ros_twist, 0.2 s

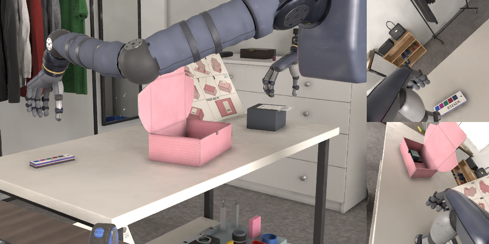R 465 -212 151, 0 0 -100, 36 93 0, 67, tips 15 6 125, 21 88 126, 4 88 125, -12 88 122, -28 90 109. L 624 529 140, 0 0 -100, -100 -10 0, 64, tips 15 -8 125, 21 -86 126, 4 -87 125, -12 -87 122, -27 -89 109. Base. Camera -729 1080 413, 79 -58 -21, -59 -80 0

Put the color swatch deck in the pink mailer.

right_twist: {linear: {x: 0.000, y: 0.000, z: 0.000}, angular: {x: 0.00, y: 0.00, z: 0.00}}
right_gripper: {position: 0.067}
right_thumb: {thumb_x: 0.000, thumb_y: 0.000, thumb_z: 0.000}
right_index: {index_x: 0.000, index_y: 0.000, index_z: 0.000}
right_middle: {middle_x: 0.000, middle_y: 0.000, middle_z: 0.000}
right_ring: {ring_x: 0.000, ring_y: 0.000, ring_z: 0.000}
right_little: {little_x: 0.000, little_y: 0.000, little_z: 0.000}
left_twist: {linear: {x: 0.006, y: 0.007, z: -0.224}, angular: {x: -0.01, y: 0.01, z: 0.04}}
left_gripper: {position: 0.064}
left_thumb: {thumb_x: 0.000, thumb_y: 0.000, thumb_z: 0.000}
left_index: {index_x: 0.000, index_y: 0.000, index_z: 0.000}
left_middle: {middle_x: 0.000, middle_y: 0.000, middle_z: 0.000}
left_ring: {ring_x: 0.000, ring_y: 0.000, ring_z: 0.000}
left_little: {little_x: 0.000, little_y: 0.000, little_z: 0.000}
cmd_vel: {linear: {x: 0.000, y: 0.000}, angular: {z: 0.00}}
